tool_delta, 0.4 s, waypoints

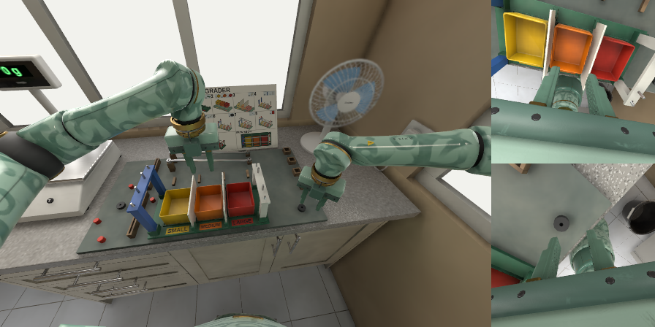R 206 450 286, 0 100 -2, 85 -1 -52, 38. L -118 318 314, 2 100 1, 99 -2 14, 38. Base. Camera 532, 0 70 72, 100 0 0

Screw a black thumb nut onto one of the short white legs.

R510481526501501482500 L504406480502500501500 B500500500
